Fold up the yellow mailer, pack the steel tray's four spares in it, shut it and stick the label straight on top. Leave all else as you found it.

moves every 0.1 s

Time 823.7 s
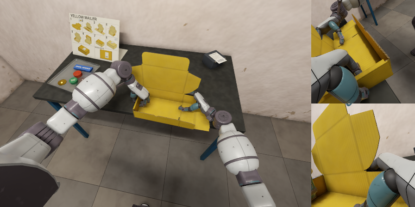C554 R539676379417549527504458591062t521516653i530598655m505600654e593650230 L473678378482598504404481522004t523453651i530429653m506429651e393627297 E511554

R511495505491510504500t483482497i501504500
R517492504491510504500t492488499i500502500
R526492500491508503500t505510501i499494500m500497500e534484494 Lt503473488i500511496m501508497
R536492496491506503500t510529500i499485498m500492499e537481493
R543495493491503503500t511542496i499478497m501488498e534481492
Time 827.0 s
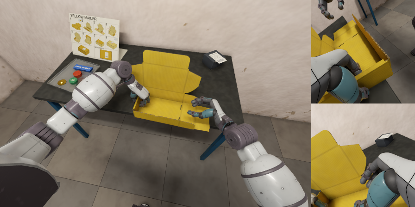C554 R547651350422550538544501590044t522525653i530589654m506589654e612641197 L473678378482598504404482522004t523453651i530429653m507429651e393627297 E511554

R445502483499511502500t499504500i500496500m500495500e435530480
R446503483499511502500t499504500i500496500m500496500e420530476
R446503483499511502500t500504500i500496500m500496500e407526472
R445502483499511502500t500504500i500496500m500495500e411516474
R444503482498511501500t500505500i500496500e428508478
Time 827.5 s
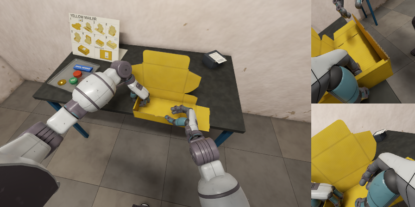C554 R516652341430547553563506578030t521531653i530582654m506581654e571654184 L473678378482598504404482522004t523453651i530429653m507429651e393627297 E511554

R443503483498510501500t500505500i500496500m500495500e445503485
R444505486499509502500t500505500i500496500m500495500e456501491
R447511492499508501500t500504500i500496500m500495500e470501501
R450519500499505501500t500505500i500496500m500495500e488504515
R454525507t500505500i500496500m500495500e503507528
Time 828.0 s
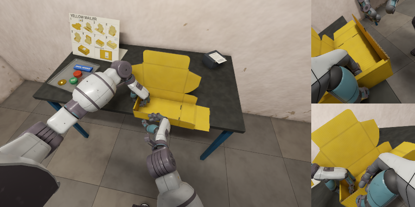C554 R487656335438547563574509567017t522538653i530576654m506574654e550656183 L473678378482598504404482522004t523453651i530429653m507428651e394627297 E511554

R458530511500500500500t500505500i500495500m500495500e512508537
R466528515t500505500i500495500m500495500e509507538
R475522520t500505500i500495500m500495500e498505531
R486516521t500505500i500495500m500495500e493503523
R495508520t500505500i500495500e496502519
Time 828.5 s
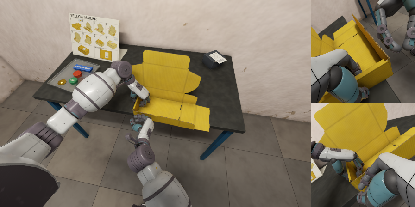C554 R471669343438547563574508566002t522545653i530569655m506566655e550659198 L473678378482598504404481522004t523453651i530429653m507428651e393627297 E511554

R502503517t500505500i500495500
R504501514t500505500
R503500510t500504499i500497499m500499500
Rt501515495i500490496m500496498 Lt503473488i500510496m500509495
Rt501514495m500497498
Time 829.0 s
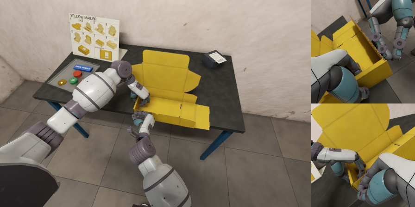C554 R472669349438547563575509566000t522551653i530565655m506562654e549659204 L473679378482598504404481522004t523453651i530429653m507429651e393627297 E511554

Rt501510496i500492497m500499499
Rt500502499i499497499m500502501
R498498500t500501499i499498499
R491489496500498500500
R485477495t500502499i500498499e496501504
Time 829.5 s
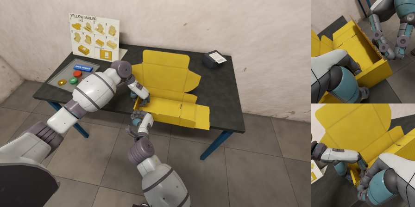C554 R469666348438547563574508567000t521550653i530565654m506563654e548659203 L473679378482598504404481522004t523453651i530428653m506428651e393627297 E511554

R489466500e495501511
R497463510500499500500e496501518
R504470523e499501527
R507485530e503500532
R506500529e512500532
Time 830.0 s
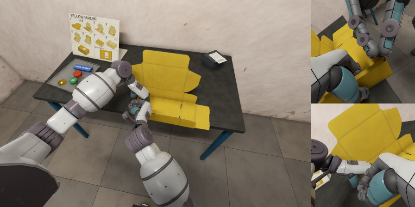C554 R469653357437547562573508568000t521550653i530565654m506563654e547660214 L473678378482598504404481522004t523453651i530428653m506428651e393627297 E511554

R504510521e519499527
R503515510e515499514
R502513503e507500503
R499513499e502500497
R499513499
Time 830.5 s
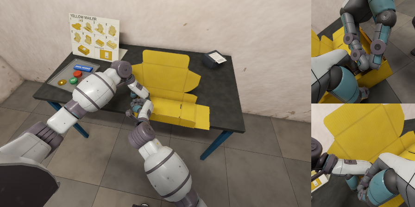C554 R470658362437546563573508568000t521550653i530565654m506562653e553659222 L473679378482598504404481522004t523453651i530428653m506428651e393627297 E511554

hold
R499512499498500500500
hold
L500503500
hold
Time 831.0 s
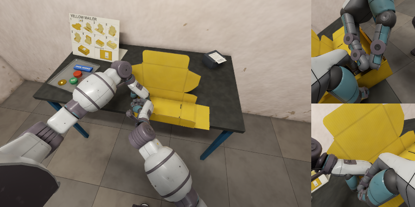C554 R470658362437546563573508568000t521550653i530565654m506562653e553659221 L473679378482598504404481522004t523452651i530428653m506428651e393627297 E511554

Lt503475490i499508498
R498512499 Lt502482493i500504499m500507497
R498513499 Lt501487495i500502499m500505497
Lt501490497i500501500m500504499
Lt501492497i500501500m500503499
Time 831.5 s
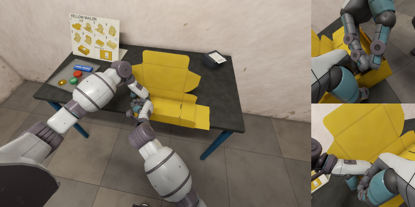C554 R470658362437545563573508568000t521550653i530565654m507562653e553659221 L473679378482598504404481522005t523453651i530427653m506428651e393627297 E511554

Lt501493498i500501500m500502500
R499513499t501503499i500497499 Lt501494498i500500499m500501500
Lt501495499i500499500
Lt501494499i500501500
Rt500503500
Li500501500
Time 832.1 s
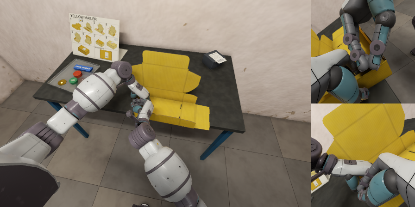C554 R470658362437545563573508568000t521550653i530565654m507561652e553659221 L473679378482598505404481522006t523454652i530426654m506427652e393627297 E511554

Lt501495499
R499511499 Lt500498499m500501500
R499509499 Lt500501500i500499500m500499500
hold
L500500501t500501500i500498500m500499500
R499509499 L500491503499500496500t500501500m500499500
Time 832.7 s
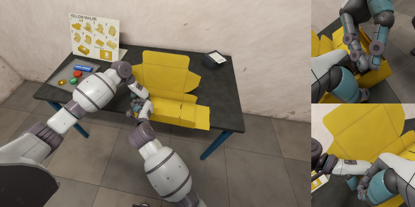C554 R470658361437546562573508568000t521550653i530565654m506561653e553659221 L473679378482598504404481522008t523455652i530426653m506426652e393627297 E511554

L500479505498499492500i500497500m500499500
L500468507497499490500i500499500m500499500
L499463508497500490500i500501500
L498461510498500492500i500501500m500501500
L497463511498500494500
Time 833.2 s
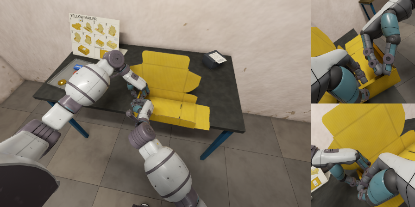C554 R470658361437546562573508568000t521550653i530565654m506560652e553659221 L473662381497600501402497522011t522456652i530425653m506425652e391624299 E511554

L498477508t500503501i500499501m500499501
L499492504t499505501i500498501m500497502
Lt499505501i500498501
Lt499504500i500498500m500497501
hold
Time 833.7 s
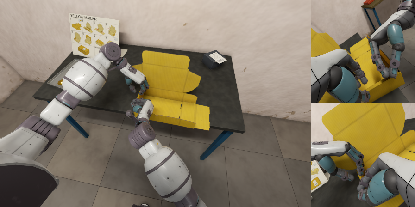C554 R470658361437546562573508568000t521550653i530565654m506560652e553659221 L473656383500600500402500522018t522461653i530422654m506423654e391623301 E511554

Li500499500
L499503500
hold
L499503500
hold
hold
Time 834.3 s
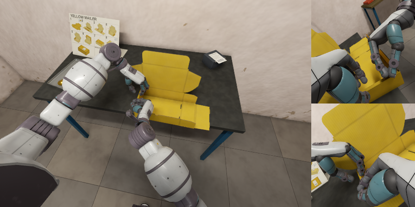C554 R470658361437546562573508568000t521550653i530565654m506560652e553659221 L473656383500600500402500522020t521462653i530421654m506422654e391623301 E511554

hold
L500502500t500498500i500503500m500502500
Lt500497500i500504500m500504500
L500503500i500505500
L499504500t500497500i500505500m500504500
Li500505500m500504500
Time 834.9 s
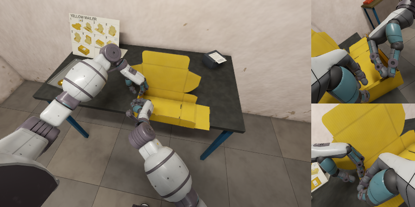C554 R470658361437546562573508568000t521550653i530565654m506560652e553659221 L473657382500600500402500522013t522459653i530426655m506426654e391623300 E511554

L500503501t500497500i500505500m500504500
L500503501i500505500m500504500
L500504501t500497501i500505500m500504501
L500504501t500497501i500505500m500504501
L500504501t500496500m500505500
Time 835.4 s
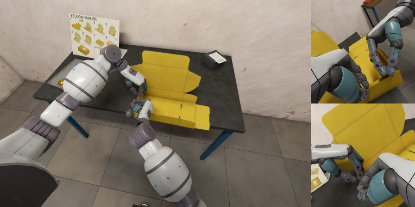C554 R470658361437546562573508568000t521550653i530565654m506560652e553659221 L473659382500600500402500522001t522455654i530434655m506432655e391623300 E511554

L500504501t500494500
L500504501t500494500
R499508499 L500507500t500499500i500501500
R499505499 L500512500t500493497i500505498m500503499
R499500499 L500515500t500494498m500502500
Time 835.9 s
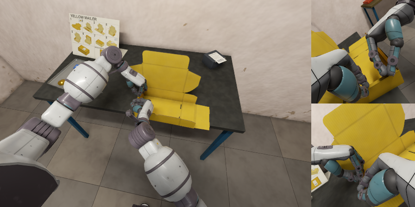C554 R470658362437546562573508568000t521550653i530565654m506562653e552659222 L473660383500600500402500522000t521451653i530437654m506438652e391624300 E511554

R499495497 L500520500t500496499i500502499m500500501
R496492487e500501491 L499522500i500503500m500499502
R494492477e499502483 L498524500t501493498i500504500
R495497483e499502486
R498499496 L497524500
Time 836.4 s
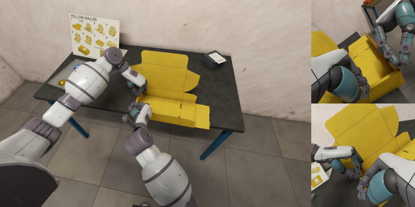C554 R468655354437547562573509568000t521550653i530565654m506563654e552660217 L474661383501600501402500521000t521454654i530442653m506443650e392624301 E511554

Rt501503499
hold
hold
hold
R499500505
R499500506
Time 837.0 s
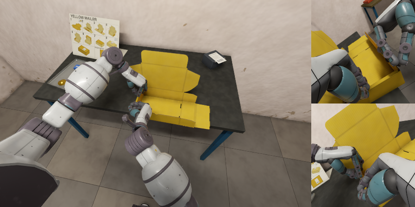C554 R468654354437547562573509568000t521550653i530565654m506563654e552660217 L474661383500600500402500521000t521455654i530442653m506444650e392624301 E511554

R499500506
hold
Rt500502499
hold
R500500504i500498500
R509498500500499499500 L496512501
R522495495500497499500e529499496 L494498501
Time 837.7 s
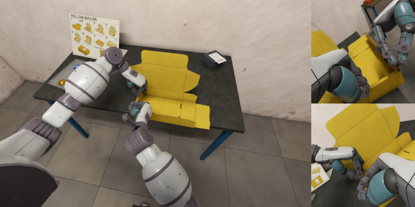C554 R469654354437547562573509568000t521550653i530565655m506563654e553660217 L474660383500600500402500521000t521454654i530442653m506443651e392624301 E511554

R531492491501495499500e543496495 L494492495500500500500
R535489489501494499500e547493495 L496490486t501495499i499500500m500496502e491501488
R534491487501494498500e547491494 L496495477i499499499
R533493487500495498500t501504499i499497499e547490495 L495503473t501495499i499500499m500498500
R532493492501495498500e547488498 L496508481i500500499
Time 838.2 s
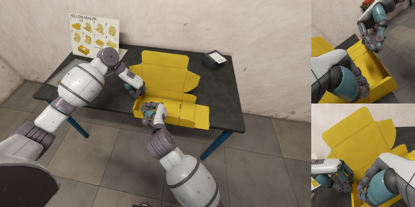C554 R485649348433548557567506574000t521550653i530565655m506563654e576657213 L471657376500600501402500521000t521452654i530438655m506437654e386625294 E511554

R533493496501494498500 L498512493
R535493499501493498500i500497499 L501516499i500499500
R536492501501493498500t500503499i500498499 L502517499t501496499i500498500
R536491501501493498500e554476506 L501518499i500497500
R534492502501493498500i500498499e553474507 L500522499t502490497i500500499m500498502
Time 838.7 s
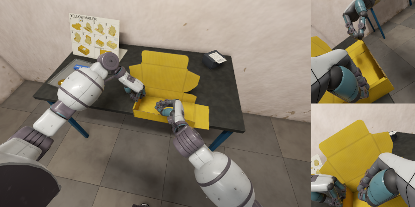C554 R503644347429549550558501581000t521550653i530565655m506563654e602647215 L471661373500600501402500522000t520454654i529440654m506440651e386626292 E511554

R523495503500495499500e537481504 L499523500t502487496i500504499m500500503
R509500503e515492501 Lt502489497i500501500m500498504
Re503500500
R499502503
hold
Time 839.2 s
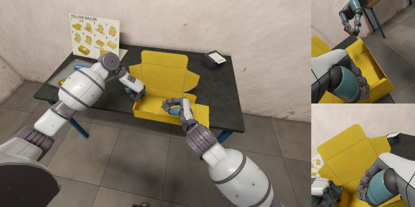C554 R511642347427550546553500584000t521550653i530565655m506563654e612642217 L472661374500600502402500522000t520455654i529443653m507442650e387626293 E511554

L498523500
Re496503498
Re485509490
R499501503e474515482
R499501503e467518479
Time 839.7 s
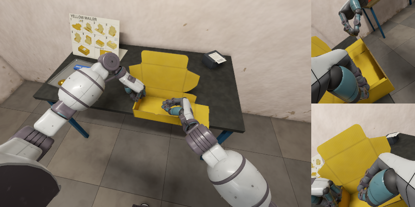C554 R511642347427550546553500585000t521550653i530565655m506563654e606645213 L472661374500600502402500522000t520456654i529443653m507443650e386626293 E511554

R500502503e464517479
Re462516480
Re461515481
R500502503e459513481
Re458512483
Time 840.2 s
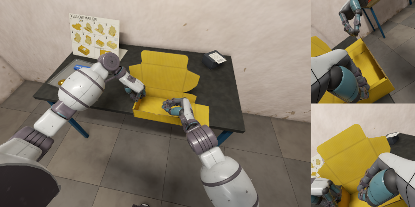C554 R511642347426550546553500585000t521550653i530565655m506563654e587653203 L472661374500600502402500522000t520456654i529443653m507443650e386626293 E511554

Re457510484
R499503502t501502499e465508488
Re481504494
hold
R500500504
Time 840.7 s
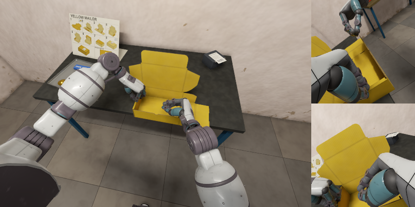C554 R511642347427550546553500585000t521550652i530565655m506563654e574656198 L472661373500600502402500522000t520456654i529443653m507443650e386626293 E511554

hold
hold
R520504509497495499500t501500500i500501500m500503500 L497510500
R542506515495489499500t500488502i500513502m500515502 L498497500
R556505520494486500500t500475501i501527501m500522501 L506488505498499500500
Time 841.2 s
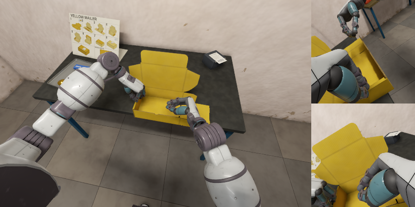C554 R519643348424552539547502588000t521548653i530567655m506567654e590653202 L472659372500600501402500522000t520453654i530440654m506441652e387626292 E511554

R557505517494486500500t500470501i500527500m500525501 L515483508t502495499i500497500m499496502
R556505515495486500500t500478499i500519498m500516499e589446529 L528488505i500497500
R554508514495487500500i499511499m500515499e578443526 L538501499t501496499
R553512517496489500500e561449524 L539516498i500498500
R551517520497490500500m500506500e543459521 L531529499
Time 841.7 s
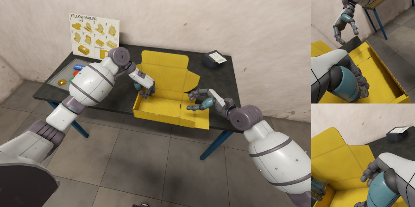C554 R547647356418555516526510596058t521518653i530597655m506596654e631628217 L486657374500600500402500521000t520453654i529439654m505437654e396627299 E511554

R547522523500493501500i500501500 L517540499t502495499i500498500
R543523525504495502500 L505543499
R539529523505496502500 L499542498t502496499i500497500m500499500
R536530524505497501500 L499535499
R528532525505498501500 L500528500t501497499i501496500
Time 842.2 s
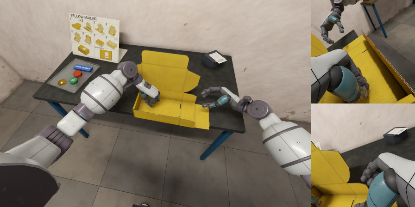C554 R569658369415552510515505599060t521518653i530598655m506598654e636623226 L491676374500600500402500521000t520453654i529439654m505436654e401632295 E511554

R516533525505499501500 L500525499i501496500
R492529520503499501500 L499515499i501496500
R471523514501500500500 Lt501490497i500501499m501502499
R459520511 Lt502487496i500503498m501503498
R461516510 Li500503497m500503498
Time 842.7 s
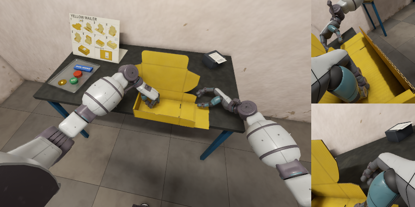C554 R564671379414550512513500599060t521518653i530598655m506598654e623632235 L491680375499600501402499521000t520451653i530440654m506437654e402633295 E511554

R476510506 Lt502486495i500504497m500503499
R492504503 Lt503485494i500506496m500503499
Lt503479492i499510495m501505498
Lt503479491i499511495
Lt503479491i499511495m500505497
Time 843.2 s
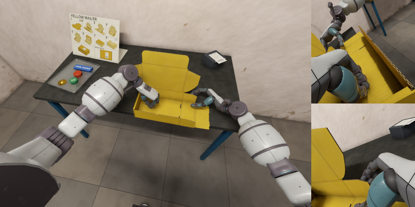C554 R557673380414550512514500599060t521518653i530598655m506598654e620634237 L490680375499600501402499521000t520449652i531438653m507439653e402633295 E511554

Lt504478491i499512495m500505497
R501501501 Lt504477490i498512494m500506497
R502502499 Lt504476490i497513494
Lt504475490i497513494
Lt504474489i497514494
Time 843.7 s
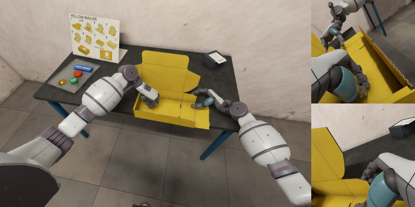C554 R558674379414550512514500599060t521518653i530598655m506598654e620634236 L490680375499600501402499521000t520448652i532440653m506439653e402633295 E511554

Lt505473489i497515493m501506497
Lt505472488
L503512498t505471487i496515492m501507496
L503513498t505471488i494513494
L503514498t506471487i495514493
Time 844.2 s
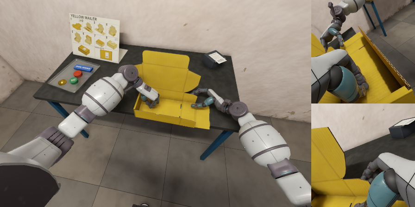C554 R558673380414550512514500599060t521518653i530598655m506598654e620634237 L491680375499600501402499521000t517447652i527440653m507437654e402633295 E511554

L502514501t508470486i500518491m500509495
Lt508469486
hold
hold
Lt507472487
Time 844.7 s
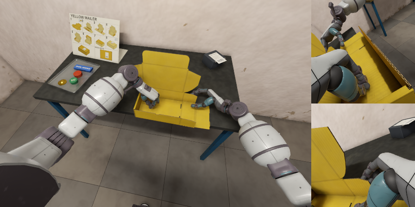C554 R558674380414550512514500599060t521518653i530598655m506598654e620634236 L491680375499600501402499521000t518445651i531440653m505437653e402633295 E511554

Re487511497
Re475519494
Re469522494
R501501502e469520496
Re467519497
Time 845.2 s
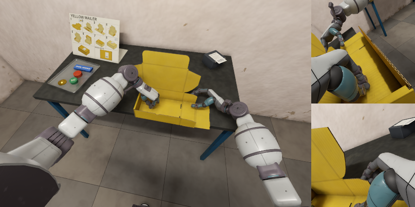C554 R558673379414550512514500599060t521518653i530598655m506598654e609642234 L491680375499600501402499521000t518445651i531440653m505437653e402633295 E511554

Re465518498
R500502502e464517500
R500503501e463516501
Re463514503
Re462512505
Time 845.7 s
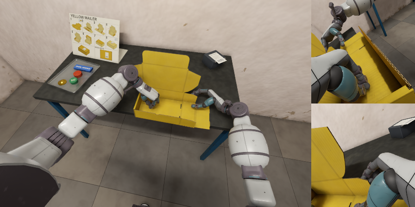C554 R558673380414550512514499599060t521518653i530598655m506598654e590651234 L491680375499600501402499521000t518445651i531440653m505437653e402633295 E511554

R500502502e461511507
R500503502e461509508
R500503501499500500500e461507510
Re463505511
R500502502
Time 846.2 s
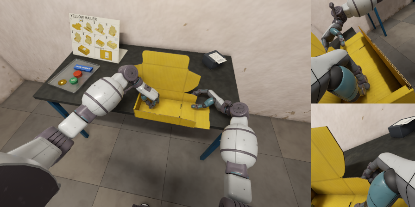C554 R558673379414549512514500599060t521518653i530598655m506598654e569655239 L491680375499600501402499521000t518445651i531440653m505437653e402633295 E511554

Re491501504
hold
hold
hold
R499501488e514502481
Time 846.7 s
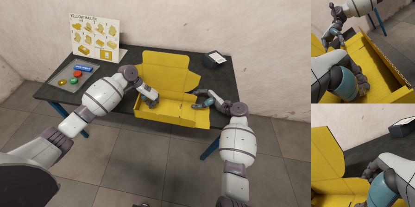C554 R558673379414550512514500599060t521518653i530598655m506598654e567656240 L491680375499600501402499521000t518445651i531440653m505437653e402633295 E511554

R497500474e528502463
R492499467500500500500e532501455
R486498470e527499459
R477500476500501501500e509501466
R471500482500503501500i500498500e492503472
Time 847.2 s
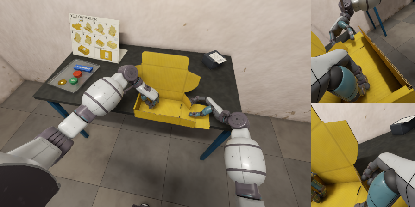C554 R551672365415551513515500599061t521518653i530600655m506598654e578656220 L490680375499600501402499521000t518445651i531441653m506437653e401633295 E511554

R465501490500506500500i500497499e490503475
R464501496500510500500e495502477
R464502503499514501500e490502480
R465502509500517501500i501499500e477504486
R467502516500518500500e462506494
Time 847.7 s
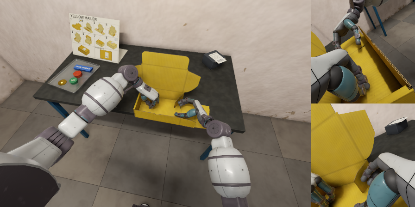C554 R531672364420550532537500593059t521518653i530597654m506598654e571658209 L490680375499600501402499521000t518445651i531441653m505437653e402633295 E511554

R470504521500518500500i501500501e451507501
R475503527500517500500e449505509
R480503529500515500500i500501501e453503514
R489503521500509500500e470501512
Re487500505
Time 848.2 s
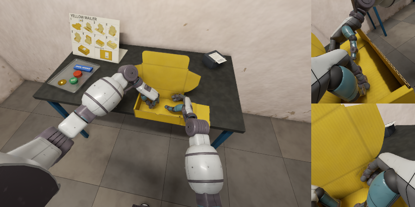C554 R522672375429550550558500582059t521518653i530597655m506596654e550660212 L491680375500600501402499521000t518445651i531441653m505437653e402633295 E511554

Lt507472487
hold
R502503502500499500500m500502500
R511502492500494500500m500503500
R523501480500488500500
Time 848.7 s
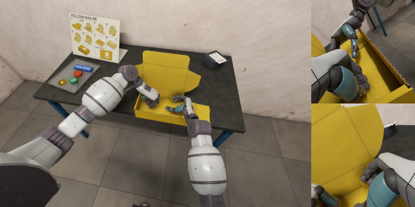C554 R524672372427550547554500584060t521518653i530597655m506598654e554660211 L491680375500600501402500521000t518445651i531440653m505437653e403633295 E511554

R533500473500485500500i499501499
R537500472500485500500m500500501e590481486 Lt507471486
R541499475500487501500m500499500e586475489
R547500478500489501500e584469490 L501514499
R550501477500491500500
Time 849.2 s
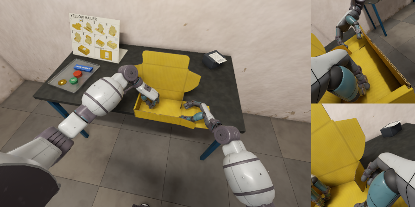C554 R544672356419550530534499594060t521518653i529598654m506598654e597650204 L491680375500600501402499521000t518445651i531440653m505437653e402633295 E511554

R549500473499493499500
R543500467499495499500
R536501463499496498500
R522503458
R507504456499498499500
